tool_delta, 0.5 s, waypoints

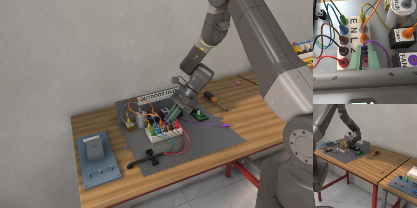R 2 505 833, -67 70 -25, -36 -1 93, 11. Base. Camera 1333, -4 46 89, 100 10 0

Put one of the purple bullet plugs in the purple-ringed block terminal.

R499500499500498500515 B500500500
